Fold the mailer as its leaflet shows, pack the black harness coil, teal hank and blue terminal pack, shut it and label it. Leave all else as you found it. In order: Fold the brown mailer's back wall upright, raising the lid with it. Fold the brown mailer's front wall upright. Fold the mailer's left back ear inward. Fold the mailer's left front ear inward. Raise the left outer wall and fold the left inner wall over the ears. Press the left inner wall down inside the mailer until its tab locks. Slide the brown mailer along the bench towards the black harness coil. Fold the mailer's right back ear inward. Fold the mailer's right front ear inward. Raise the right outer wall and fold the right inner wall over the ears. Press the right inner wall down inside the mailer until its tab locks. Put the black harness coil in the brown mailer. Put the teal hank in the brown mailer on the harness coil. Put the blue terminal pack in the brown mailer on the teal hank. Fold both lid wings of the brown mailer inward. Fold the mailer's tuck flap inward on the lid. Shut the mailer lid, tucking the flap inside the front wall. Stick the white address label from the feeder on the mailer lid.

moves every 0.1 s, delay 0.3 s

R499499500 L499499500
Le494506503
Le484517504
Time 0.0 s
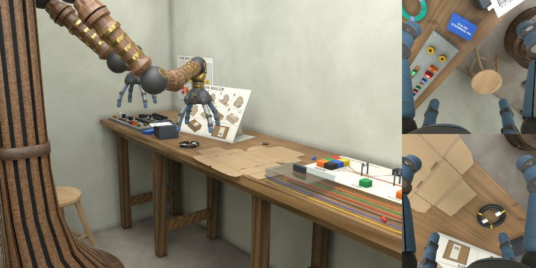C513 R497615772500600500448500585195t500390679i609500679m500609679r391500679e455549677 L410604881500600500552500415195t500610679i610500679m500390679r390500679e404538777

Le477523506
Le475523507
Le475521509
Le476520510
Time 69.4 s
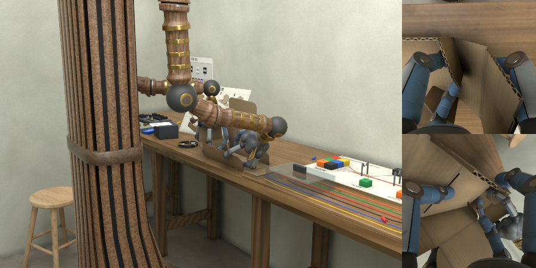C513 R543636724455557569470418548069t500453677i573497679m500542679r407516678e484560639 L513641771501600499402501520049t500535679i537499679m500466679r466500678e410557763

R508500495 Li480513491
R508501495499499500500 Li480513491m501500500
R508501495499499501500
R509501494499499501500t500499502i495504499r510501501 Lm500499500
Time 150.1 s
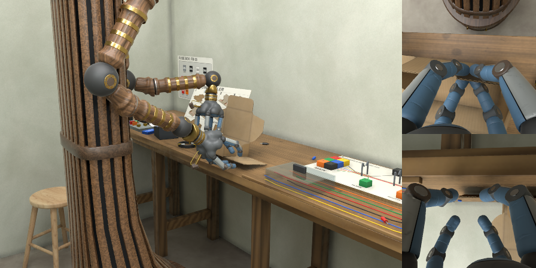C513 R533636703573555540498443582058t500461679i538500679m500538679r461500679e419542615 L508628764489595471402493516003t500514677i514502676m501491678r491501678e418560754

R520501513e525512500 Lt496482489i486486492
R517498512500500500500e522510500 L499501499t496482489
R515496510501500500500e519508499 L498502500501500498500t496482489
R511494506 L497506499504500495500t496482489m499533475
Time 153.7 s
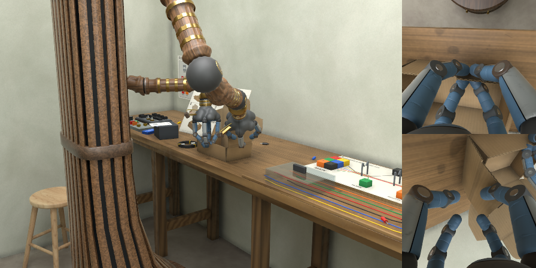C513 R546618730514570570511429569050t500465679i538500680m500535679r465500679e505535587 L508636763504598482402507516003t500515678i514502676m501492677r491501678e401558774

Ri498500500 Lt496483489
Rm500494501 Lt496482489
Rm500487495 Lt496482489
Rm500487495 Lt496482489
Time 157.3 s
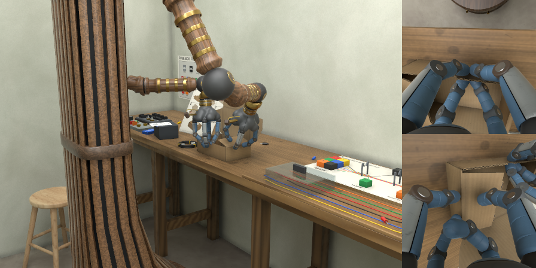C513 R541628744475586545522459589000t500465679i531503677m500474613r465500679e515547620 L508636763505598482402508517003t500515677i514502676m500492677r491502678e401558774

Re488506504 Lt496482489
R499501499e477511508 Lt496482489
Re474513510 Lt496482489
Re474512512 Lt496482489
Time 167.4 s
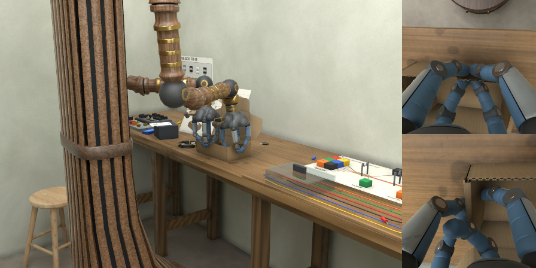C513 R543637745518598501517496599000t500486680i539503683m500475614r487499679e479560652 L508636763505598482402508516004t500515678i513502676m500492677r491502678e401558774

R502503502505498492500t500510495r503504499 Lt496481489
R501502501 Lt496481489
Lt496481489
Lt496481488
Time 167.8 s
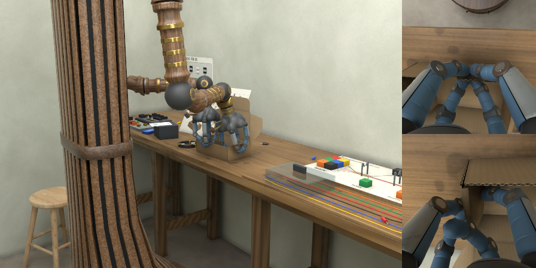C513 R544638746531594510514485598000t500486680i539504683m500475614r487499680e484559643 L508636763505598482402508516004t500515678i513502676m500492677r491502678e401558774

Lt496481488
Rt500500499i494495501r500500499 Lt496481488
Rr498500499 Lt496481488
Rr497500500 Lt496481488
Rt500503498r499502499 Lt496481488
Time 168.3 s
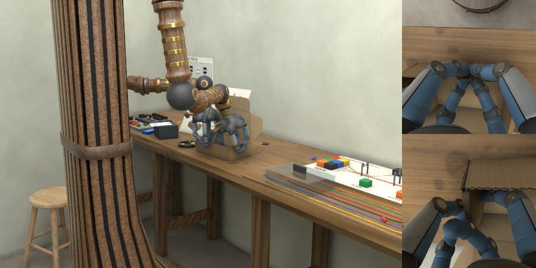C513 R544638747532594512513483598000t500488679i539505683m500475614r488500680e484559642 L508636763505598482402508516004t500515678i513502676m499492677r491502678e401558774

Rt500506498r501502499 Lt496481488
Rt500508498i494495500r504503499 Lt496481488
Rt500509497r506503499 Lt496481488
Lt496481488
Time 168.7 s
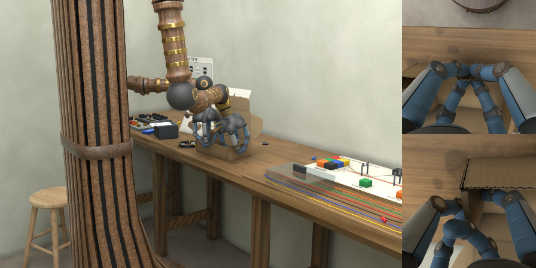C513 R544638747533594512513483598000t500486680i539505685m500475614r485500679e484559642 L508636763505598482402508516004t500515678i513502676m499492677r491502678e401558774

Lt496481488
Rt500500499r502499499 Lt496481488
Rt500500498r503498498 Lt496481488
Rt500500497r502497498 Lt496481488
R500502500500500499500t500503496 Lt496481488
Rt500492500i506491500r494500501 Lt496481488
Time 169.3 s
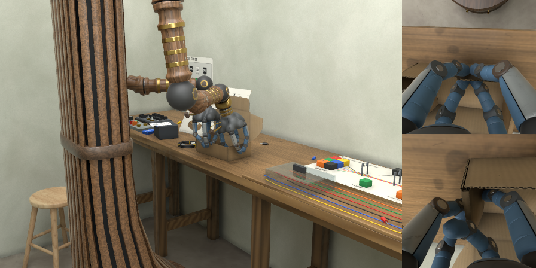C513 R544637747532594512513483598000t500486680i538505686m500475614r486499680e484559642 L508636763505598482402508516004t500515678i513502676m500492677r491502678e401558774

Rt500491500i506490500r494502501 Lt496481488
Rt500491500i506490499r494504500 Lt496481488i489490494
Rt500491500i506490499r494501501 Lt496481488m498537469
Rt500490500i506491499r494500500 Lt496481488
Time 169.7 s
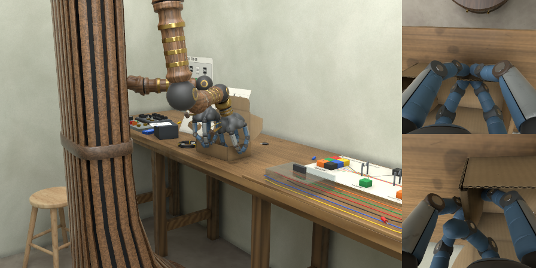C513 R544638747533594512513483598000t500479679i542501686m500475614r483498680e484559642 L508636763505598482402508516004t500515678i513502676m500492677r491502678e401558774

Rt500489501i505494499r494499500 Lt496481488
Ri501498499r494499501 Lt496481488
Ri500499499r492499502 Lt496481488
Rr494500501 Lt496481488
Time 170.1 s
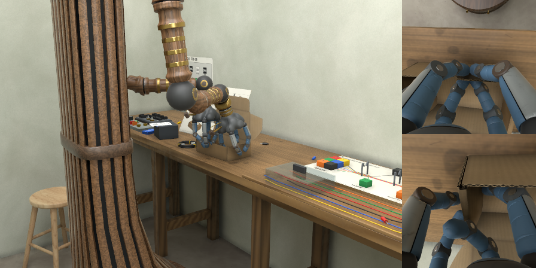C513 R544638747533594512513483598000t500467679i549496685m500475614r476500680e484559642 L508636763505598482402508516004t500515678i513502676m500492677r491502678e401558774

Ri501498499 Lt496481488
Lt496481488
Ri501498499 Lt496481488
Lt496481488
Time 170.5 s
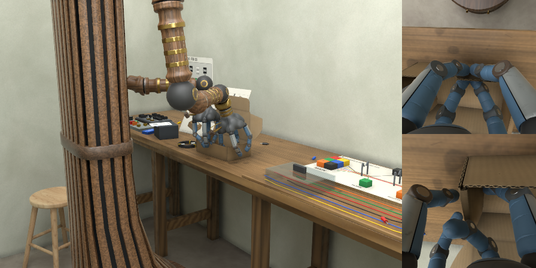C513 R544638747533594512513483598000t500463679i550496684m500475614r469499681e484559642 L508636763505598482402508516004t500515678i513502676m500492677r491502678e401558774

R499498500502499497500i501498499 Lt496481488
R499495500507499494500 Lt496481488
R499493500510499491500 Lt496481488
R499493500510498490500 Lt496481488
R499493501510497491500 Lt496481488
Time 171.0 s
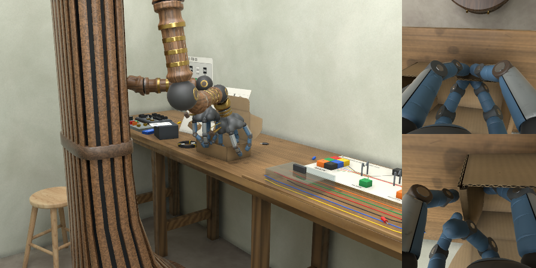C513 R544637748537591516512478597000t500463679i551496683m500475614r469499681e486559638 L508636763505598482402508516004t500515678i513502676m500492677r491502678e401558774

R499494501511498491500 Lt496481488
R498494501511498490500 Lt496481488
R498493501511498490500 Lt496481488
R499493501510498490500 Lt496481488
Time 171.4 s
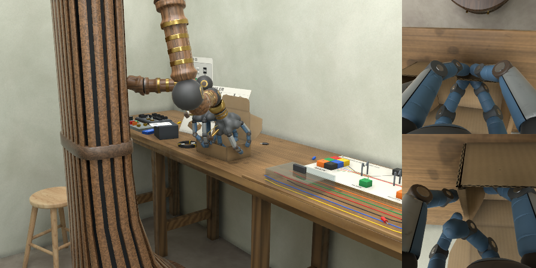C513 R545634749549582530505463593000t500463679i552496683m500475614r469499681e490556627 L508636763505598482402508516004t500515678i513502676m500492677r491502678e401558774

R499494501510498489500 Lt496481488
R499495501508498492500 Lt496481488
R499498501504498496500i500498499 Lt496481488
R499499500 Lt496481488
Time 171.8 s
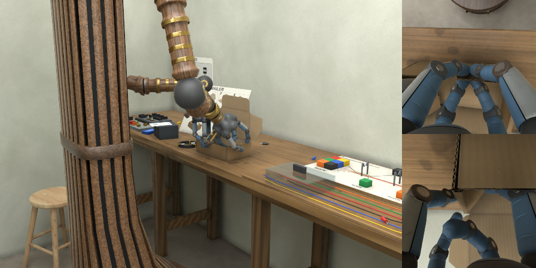C513 R545630750560567544495448585000t500463679i551496683m500475614r469499681e491554620 L508636763505598482402508516004t500515678i513502676m500492677r491502678e401558774

Ri501498499 Lt496481488
Lt496481488
Rm500504511 Lt496481488
Lt496481488
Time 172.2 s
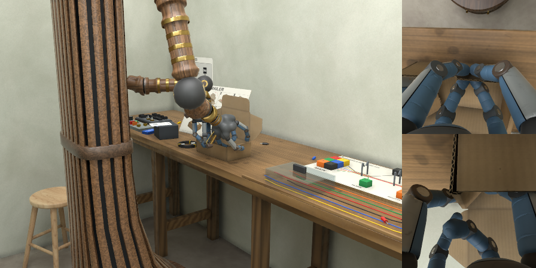C513 R545629750561565546494446584000t500463679i551495682m500475614r469499681e491554619 L508636763505598482402508516004t500515678i513502676m500492677r491502678e401558774

Rm500504511 Lt496481488
Rm501505511 Lt496481488
Rm501505511 Lt496481488
Rm500506511 Lt496481488
Rm500506510 Lt496481488
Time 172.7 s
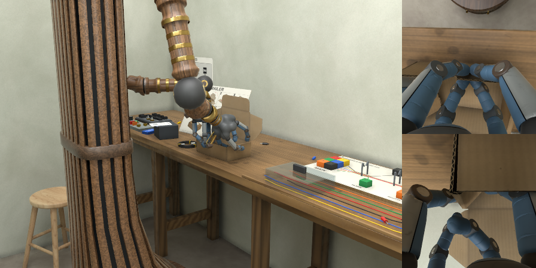C513 R545629750561565546494446584000t500463679i551495682m500478625r469499681e491554619 L508636763505598482402508516004t500515678i513502676m500492677r491502678e401558774

Rm500507510 Lt496481488
Rm500507510 Lt496481488
Rm500508510 Lt496481488
Rm500508510 Lt496481488
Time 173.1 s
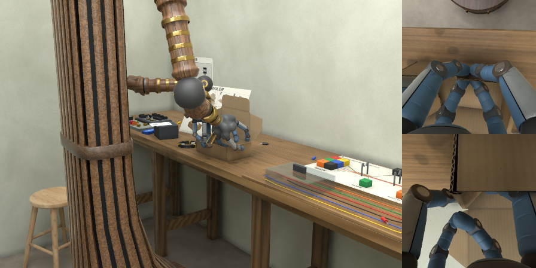C513 R545629750561565546494446584003t500463679i551495682m500485639r469499681e491554619 L508636763505598482402508516004t500515678i513502676m500492677r491502678e401558774

Rm500509509 Lt496481488
Rm500509509 Lt496481488
Rm500494499 Lt496481488
Rm500510508 Lt496481488
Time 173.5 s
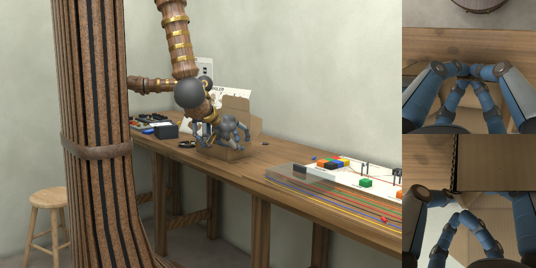C513 R545629750561565546494446584012t500463680i551495682m500495652r469499681e491554619 L508636763505598482402508516004t500515678i513502676m500492677r491502678e401558774

Rm500510508 Lt496481488
Rm500510508 Lt496481488
Rm500511508 Lt496481488
Rm500511507 Lt496481488
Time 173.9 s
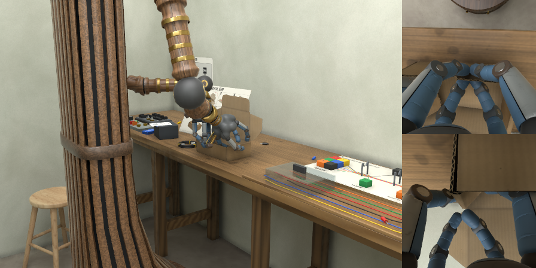C513 R545629750561565546494446584018t500463680i551495682m500501659r469499681e491554619 L508636763505598482402508516004t500515678i513502676m500492677r491502678e401558774

Rm500511507 Lt496481488
Rm500512506 Lt496481488
Rm500512506 Lt496481488
Rm500512505 Lt496481488
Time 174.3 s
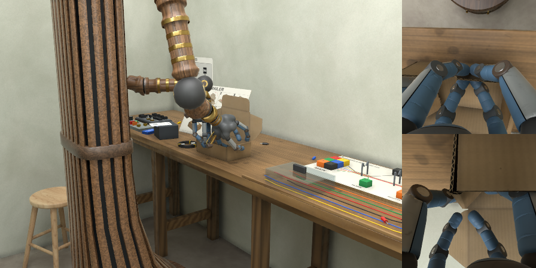C513 R545629750561565546494446584033t500463680i551495682m500515669r469499681e491554619 L508636763505598482402508516004t500515678i513502676m500492677r491502678e401558774

Rm500511504 Lt496481488
Rm500510503 Lt496481488
Rm500510502 Lt496481488
R498501499498500503500t500502499i487505497m500501501r497501498e504500502 Lt496481488
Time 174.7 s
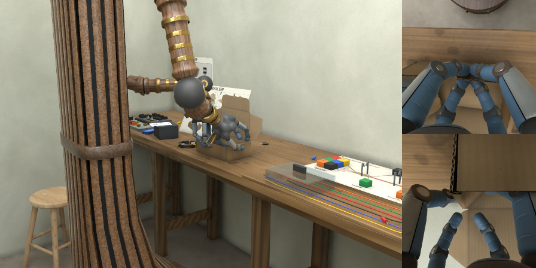C513 R545629750561565546494446584048t500463680i551495682m500531677r469499681e491554619 L508636763505598482402508516004t500515678i513502676m500492677r491502678e401558774

R498503498493500509500e505501507 Lt496481488
R498503498489500513500i489503498 Lt496481488
R497503499488500514500i493500499 Lt496481488
R497503500488500514500t500501500i498498499r501500499 Lt496481488
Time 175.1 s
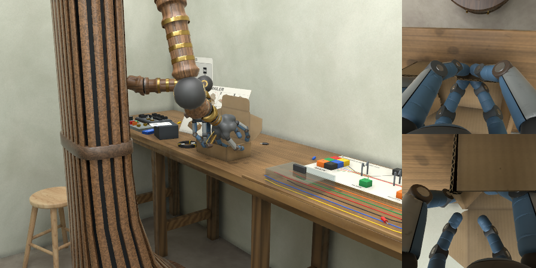C513 R544630750558568544496448585054t500464679i546499680m500537679r468500680e492554620 L508636763505598482402508516003t500515678i513502676m500492677r491502678e401558774

R498504499488500514500t500504499i495498498m500495498r508500498 Lt496481488
R497504499489500514500t500506498i493498497m500492497r510500496 Lt496481488
R496505499489500515500i494498498r509500497 Lt496481488
R497505499488500515500i497498499m500497499r506500498e475509543 Lt496481488
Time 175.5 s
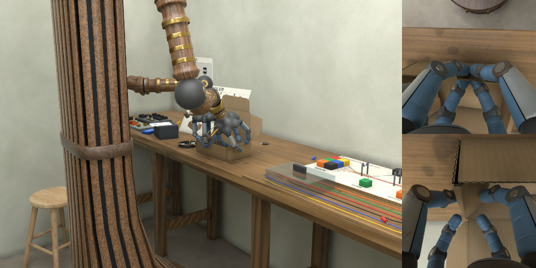C513 R543632749541586531506464593050t500465679i537502678m500535678r467500679e490557629 L508636763505598482402508516003t500515678i513502676m500492677r491502678e401558774

R497504499488500514500t500500501i501498501m500501501r503501500e472507550 Lt496481488
R497505500489500513500t500498501i503498502m500503502r501502501 Lt496481488
R497507500490500511500i504498502m500504502 Lt496481488
R497510500492501508500r501502500 Lt496481488
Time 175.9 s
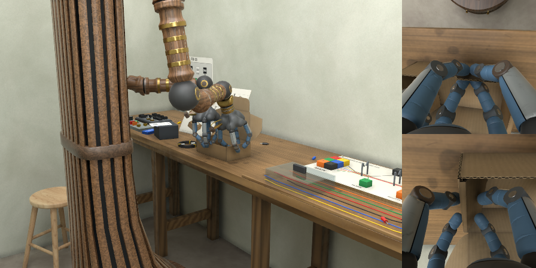C513 R542635748520597516512482598039t500470677i532502676m500528676r471499677e482560645 L508636763505598482402508517003t500515678i513502676m500492677r491502678e401558774

R498512500495501505500t500499500i503499500r501502499 Lt496481488
R499514500496500504500m500502500 Lt496481488
R500515501497500503500i501500500m499501500r501502499 Lt496481488
R500511501498500502500 Lt496481488
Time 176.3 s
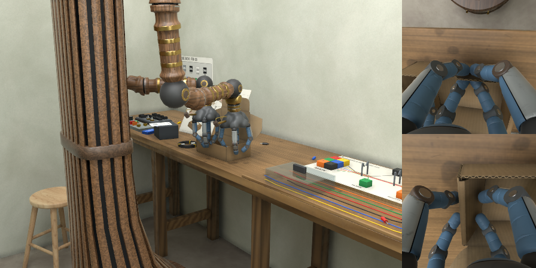C513 R540638747504600504514496599045t500467678i535500678m501532678r469499679e475560662 L508636763505598482402508517003t500515678i513502676m500492677r491502678e401558774

Lt496481488
Ri499500500m499498499r503503499 Lt496481488
R500501500 Lt496481488
Lt496481488
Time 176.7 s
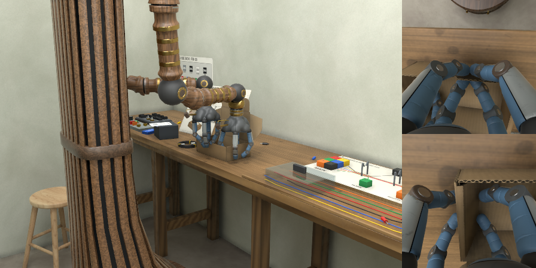C513 R540643747499600500513500599048t500466678i537500678m501534678r468498679e474559669 L508636763505598482402508516003t500515678i513502676m500492677r491502678e401558774

Rt500506498i492500497m499491497r510504496 Lt496481488
R500501500t500514494i481500492m499480492r521504491 Lt496481488
Rt500521489i472500485m499471484r531504483 Lt496481488
Rt500519490m499472484r531504482 Lt496481488
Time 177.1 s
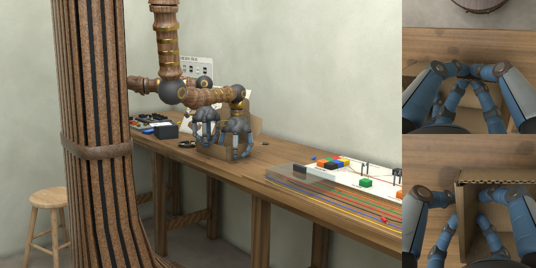C513 R540644747499600500513500599046t500467678i534500678m500532678r469498678e474559669 L508636763505598482402508516003t500515678i513502676m500492677r491502678e401558774

R499499501i483496491m498477486r528504484 Lt496481488
Ri493496497m498484491r522505487 Lt496480487r537507469
R497498502t500511495i497497501m498492497r521504488 Lt500479486i475497481m500529478r532498477
Rm497493497
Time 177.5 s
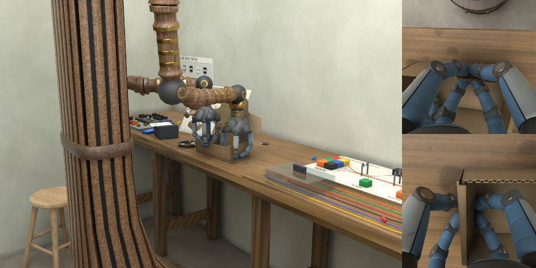C513 R541644747499600500513500599014t500479673i514501667m501513669r481499673e474559669 L507636763504598482402507516003t500515678i513503676m500492677r491502678e400558774

R498499501i497497500m497492496r522504487
Rt500510494i497496499 Lt500480487i477496483
R497499502m496491495r521504486
hold
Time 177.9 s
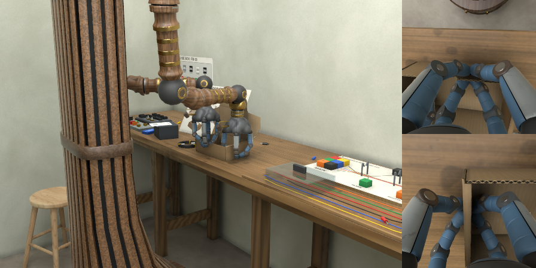C513 R541644746499600500513500599013t500481673i514501670m501513671r482499674e474559669 L507636764504598482402507516003t500515677i512503675m500492677r491502678e401558774

Rt500510494i498495499
Rm495492495r522505486
Ri498494499r522505485
Li478496484m500531477r532499476
hold
Rt500511493i499493499m494492495
Rr523505484
Ri499493500
R498499501500500499500
R498500500500501499500i499493500m493493495 Li478495485m500531476
R498501500499501498500r523505483
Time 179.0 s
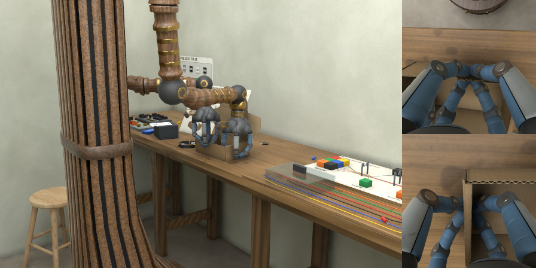C513 R541644746499600500513500599013t500481673i514501670m501513671r483498674e474559669 L507636764504598482402507516003t500515677i512503675m500492677r491502678e401558774

R497503500497500497500i499492499r524505483
R497505501495500496500
R497505502495500495500
R497507502495500495500m492493496
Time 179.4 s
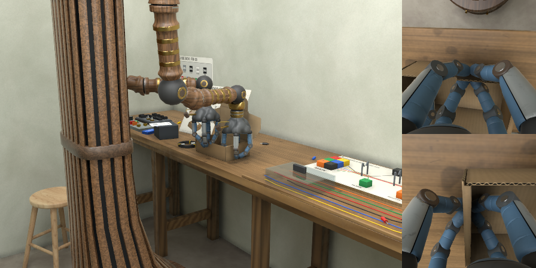C513 R541645746501600497514502599013t500481673i515500670m501514671r483499673e473559669 L507636764504598482402507516003t500515677i512503675m500492677r490501678e401558774

R497509502494500495500r524506483
R497509502495500496500t500508495i489500493m498488493r518502489 Lt500481488i479494485m499532475r533500475
hold
R497508501
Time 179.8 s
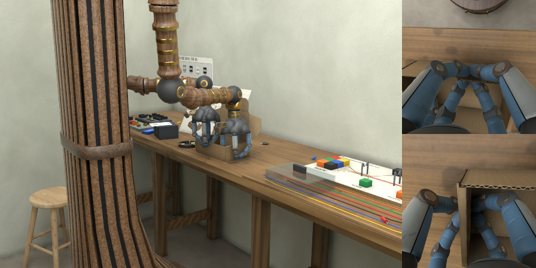C513 R541646746508599489514510599013t500482672i517499671m502514670r484498672e472558674 L507636764504598482402507516003t500515677i512503675m500492677r490501678e401558774

hold
hold
L500504496
L498503496
L498503495
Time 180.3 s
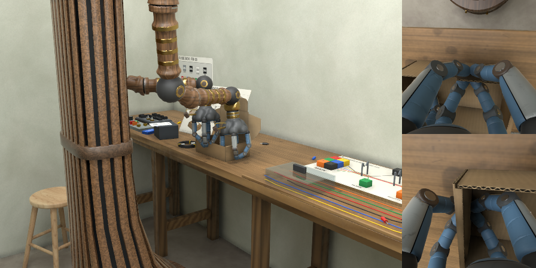C513 R541646746509599487514511598010t500482672i515500669m502512669r486495672e472557675 L507636764504598482402507516003t500515677i512503675m500492677r490501678e401558774

L498503495
Li480494486r533501475
hold
hold
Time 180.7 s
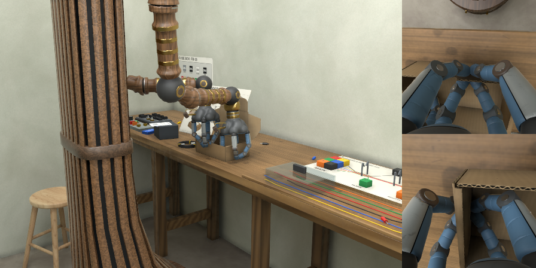C513 R541646746509599487514512598011t500482672i515500669m502512669r486495671e472557675 L507636763504598482402507516003t500515677i512503675m500492677r490501678e400558775

R497502501 L500503497
R497499501 L500504497
R498495501
R498492502 L500504497t499481488i480493487m499533474
R498493502500501499500t500508496
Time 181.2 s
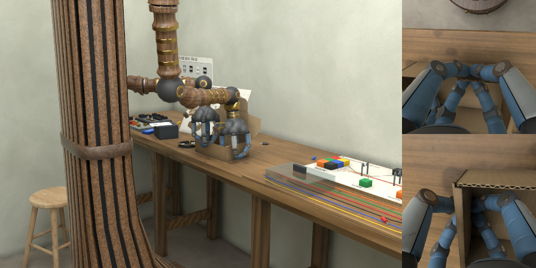C513 R541646746509599487514512598011t500482672i515500670m503512669r486496672e472558674 L507636763504598482402507516003t500515677i512503675m500492677r490502678e400558775

Lt500480487i476497483m500530478r532498477
hold
hold
Rt500491499i506500500m500506500r494500500
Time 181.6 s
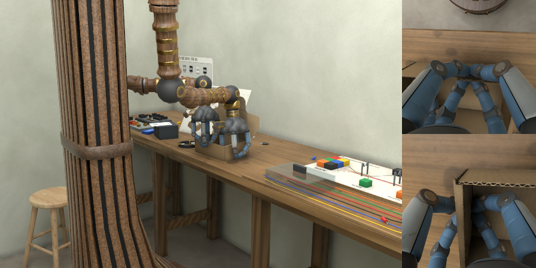C513 R541645746509599487515512598011t500482672i515500670m503512669r486496672e472558673 L506635763504598482402507516003t500515677i512503675m500492677r491501678e400558775

Rt500490500m498506500r494503500
Rt500489501m497506500r494505500
Rt500485504i506500500m498506500r494507500
Rt500494504i506500500m500506500r494507500
Rt500501502i506500500m501507501r494506500
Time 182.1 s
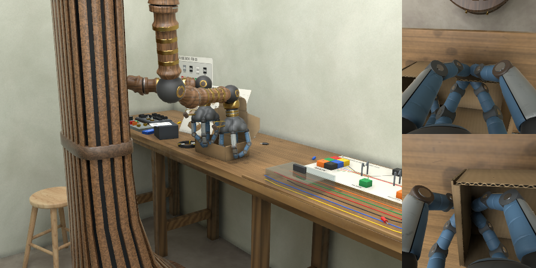C513 R540644747509599487515512598026t500472672i520500670m501517669r479496673e472558674 L507636763504598482402507516004t500515677i512503675m500491678r490501678e400558775

Rt500507500i507500501m501508502r494503499
R500500499i508500501m501509502r494498499
Ri508500501m500509502r494493499
Rt500500501i508500503m500510503r491495502
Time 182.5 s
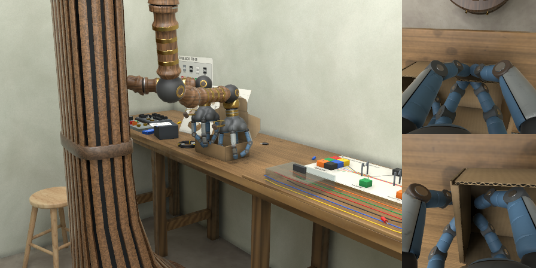C513 R540644747509599487515512598037t500468676i527500670m501525670r472502673e472558674 L507636763504598482402507516004t500515677i512503675m500491678r490501678e400558775

Rt500497502i501500503m499503503r497499503
Rt500496503i496500502m499498502r503503502
Rm499495501r506503501
Rt500498501i497500501m499497501r504502501
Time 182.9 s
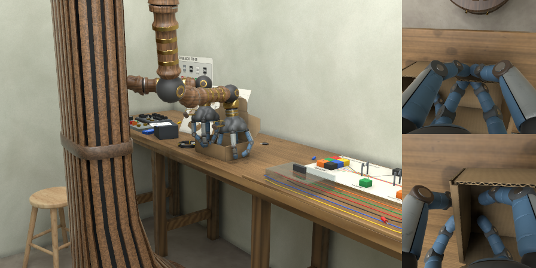C513 R540644747509599487515512598046t500470676i536500673m501535673r463497674e472558674 L507636763504598482402507516004t500515677i512503675m500491678r490501678e400558775

R501500498i499500502m499499502r501501502
R501500497t500499500r499500502
Ri501500502m499500502r498500502
Ri502499502m499500502r497500502
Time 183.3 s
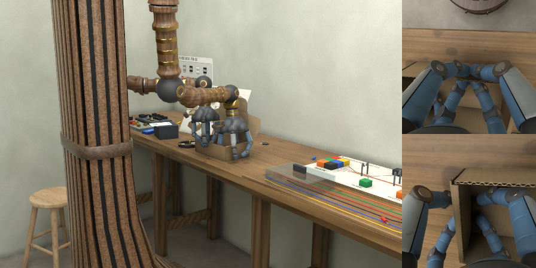C513 R540644747509599487515511598045t500466679i531500675m500531675r468500676e472558674 L507636763504598482402507516004t500515677i512503675m500491678r490501678e400558775

Ri502499503r498500502
Rm498502502
R500496497501500501500i502500501m499502501
R501484497503500502500i501500500m500501500r501500499 Li477497483m500531476r532499476
R500473497505500503500t500496500i504500499m501504500r497500499
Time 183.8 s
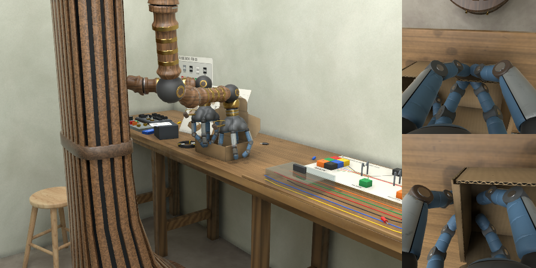C513 R540644747509599488515511598046t500466679i531500677m500531677r465500679e472558674 L507636763504598482402507516004t500515677i512503675m500491678r490501678e400558774

R500469497506500504500t500494500i507500501m501507501r495500500
R501469496505500505500m500507501
R502471496504500505500i505500501m500505501
R504477492504500504500i503500501m500503501r498500500
